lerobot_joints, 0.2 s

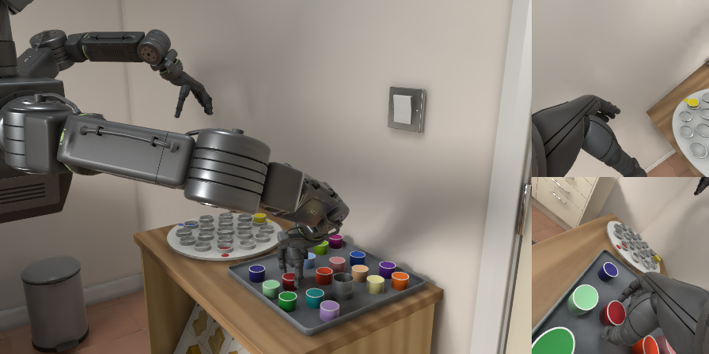R joints 85 63 -110 89 128 -48 -76, 486 -280 29, 0 0 -100, 17 99 0, 27, tips 13 12 104, 12 67 105, 5 36 62, -8 34 55, -18 32 50. L joints 129 54 -115 111 82 -68 59, 536 215 304, 0 0 -100, -100 0 0, 81, tips 13 10 103, 18 -89 104, 3 -90 105, -11 -90 102, -24 -88 86. Torso joints 736. Base. Camera -52 -960 481, 55 79 -27, 82 -58 -1
{"right_j1.pos": 84.8, "right_j2.pos": 63.2, "right_j3.pos": -110.3, "right_j4.pos": 89.4, "right_j5.pos": 127.6, "right_j6.pos": -48.2, "right_j7.pos": -75.9, "right_grip.pos": 34, "right_thumb_x.pos": 12.8, "right_thumb_y.pos": 11.6, "right_thumb_z.pos": 104.4, "right_index_x.pos": 12.5, "right_index_y.pos": 66.7, "right_index_z.pos": 105.4, "right_middle_x.pos": 5.0, "right_middle_y.pos": 36.4, "right_middle_z.pos": 62.1, "right_ring_x.pos": -8.4, "right_ring_y.pos": 33.7, "right_ring_z.pos": 55.5, "right_little_x.pos": -18.3, "right_little_y.pos": 32.4, "right_little_z.pos": 49.7, "left_j1.pos": 128.6, "left_j2.pos": 53.7, "left_j3.pos": -114.7, "left_j4.pos": 111.1, "left_j5.pos": 82.1, "left_j6.pos": -67.9, "left_j7.pos": 58.6, "left_grip.pos": 100, "left_thumb_x.pos": 12.6, "left_thumb_y.pos": 10.3, "left_thumb_z.pos": 103.3, "left_index_x.pos": 17.7, "left_index_y.pos": -89.0, "left_index_z.pos": 104.3, "left_middle_x.pos": 3.3, "left_middle_y.pos": -89.5, "left_middle_z.pos": 105.2, "left_ring_x.pos": -10.5, "left_ring_y.pos": -90.1, "left_ring_z.pos": 102.1, "left_little_x.pos": -23.6, "left_little_y.pos": -87.9, "left_little_z.pos": 85.7, "t1.pos": 736.3, "forward.pos": 0.0, "left.pos": 0.0, "turn_left.pos": 0.0}

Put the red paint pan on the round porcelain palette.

{"right_j1.pos": 84.6, "right_j2.pos": 63.1, "right_j3.pos": -110.2, "right_j4.pos": 89.2, "right_j5.pos": 127.7, "right_j6.pos": -48.2, "right_j7.pos": -76.0, "right_grip.pos": 34, "right_thumb_x.pos": 12.7, "right_thumb_y.pos": 11.7, "right_thumb_z.pos": 104.4, "right_index_x.pos": 12.4, "right_index_y.pos": 66.8, "right_index_z.pos": 105.4, "right_middle_x.pos": 5.0, "right_middle_y.pos": 36.6, "right_middle_z.pos": 61.9, "right_ring_x.pos": -8.5, "right_ring_y.pos": 33.7, "right_ring_z.pos": 54.9, "right_little_x.pos": -18.0, "right_little_y.pos": 32.4, "right_little_z.pos": 49.7, "left_j1.pos": 128.6, "left_j2.pos": 53.7, "left_j3.pos": -114.7, "left_j4.pos": 111.0, "left_j5.pos": 82.1, "left_j6.pos": -67.9, "left_j7.pos": 58.6, "left_grip.pos": 100, "left_thumb_x.pos": 12.6, "left_thumb_y.pos": 10.3, "left_thumb_z.pos": 103.3, "left_index_x.pos": 17.7, "left_index_y.pos": -89.0, "left_index_z.pos": 104.3, "left_middle_x.pos": 3.3, "left_middle_y.pos": -89.5, "left_middle_z.pos": 105.2, "left_ring_x.pos": -10.5, "left_ring_y.pos": -90.1, "left_ring_z.pos": 102.1, "left_little_x.pos": -23.6, "left_little_y.pos": -87.9, "left_little_z.pos": 85.7, "t1.pos": 736.3, "forward.pos": -0.2, "left.pos": -0.2, "turn_left.pos": 0.0}
